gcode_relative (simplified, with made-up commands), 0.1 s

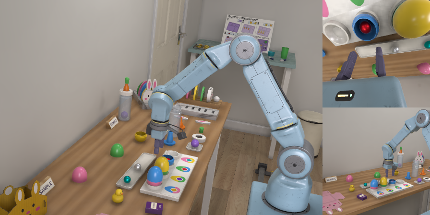R 535 28 73, 0 -1 -100, 3 100 -1, 47. Base. Camera 210 1391 750, 22 -91 -34, -96 -27 10

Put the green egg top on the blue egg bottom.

G91 G1 X21.7 Y-1.1 Z1.3 A0.0 B0.0 C0.0 S65.1
